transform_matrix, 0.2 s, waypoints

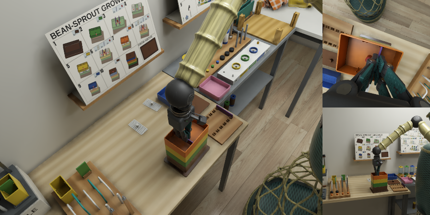R 614 182 988, -1 -3 -100, 25 97 -3, 3. Base. Camera 399 642 1767, 34 -54 -77, -89 -45 -8
matrix: -0.968 0.250 -0.014 0.614 0.250 0.968 -0.030 0.182 0.006 -0.032 -0.999 0.988; gripper: 0.003
base: 0.000 0.000 0.000

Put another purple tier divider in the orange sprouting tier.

matrix: -0.968 0.250 -0.014 0.614 0.251 0.968 -0.029 0.182 0.006 -0.032 -0.999 0.986; gripper: 0.018
